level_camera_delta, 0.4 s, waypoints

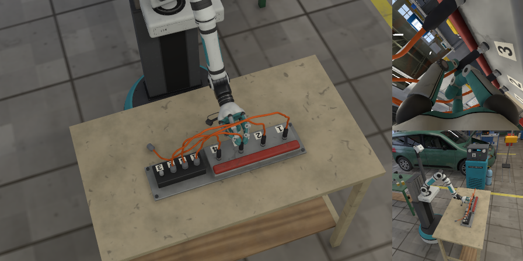R 89 1708 1050, 30 31 -90, 95 0 31, 13, tips 0 -9 148, -20 6 93, 10 17 148, -8 12 145, -39 -12 147. Base. Camera 2618, -4 84 54, 100 4 0

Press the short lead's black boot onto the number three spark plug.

R500504496500500499487t500517490i500500500m494489494r508487491l500500500
